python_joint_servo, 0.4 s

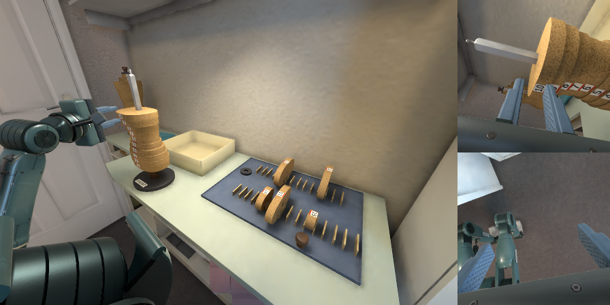R joints 0 106 29 121 -60 106 -141, 300 -358 222, 0 0 -100, 0 -100 0, 110. L joints 145 138 -84 124 63 -59 -84, 239 661 309, 83 56 -3, -1 -4 -100, 26. Torso joints 250. Base. Head 42 26. Camera 98 62 429, 67 60 -44, 67 -74 0
right.servo_j([0.002, 1.848, 0.515, 2.105, -1.053, 1.845, -2.461])
right.gripper.move(0.110)
left.servo_j([2.530, 2.407, -1.474, 2.156, 1.094, -1.030, -1.457])
left.gripper.move(0.026)
torso.move(0.250)
base.move(0.000, 0.000, 0.000)
head.move(0.734, 0.453)

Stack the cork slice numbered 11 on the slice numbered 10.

right.servo_j([0.002, 1.846, 0.514, 2.106, -1.054, 1.845, -2.461])
left.servo_j([2.490, 2.191, -1.479, 2.328, 1.013, -1.380, -0.918])
head.move(0.732, 0.454)
